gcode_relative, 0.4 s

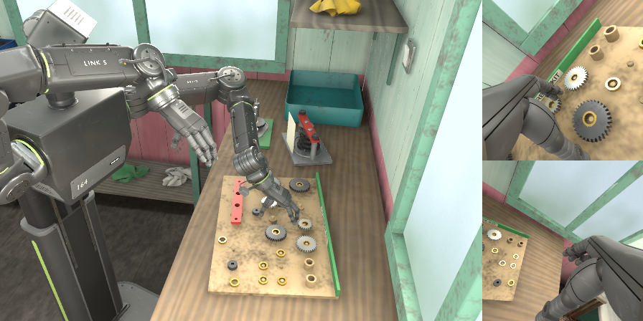R 425 8 416, 0 0 -100, 100 0 0, 81, tips 13 -10 103, 18 89 104, 3 90 105, -11 90 102, -24 88 86. L 539 247 74, -1 0 -100, -98 -20 1, 81, tips 13 11 103, 20 -89 104, 5 -89 105, -8 -34 55, -18 -32 50. Base. Camera 836 -567 883, -38 73 -57, 89 46 0

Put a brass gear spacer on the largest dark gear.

T1 G91 G1 X0.3 Y-0.4 Z-0.1
T2 G91 G1 X30.6 Y-49.3 Z-10.2 A0.1 B0.1 C-0.6 S80.6
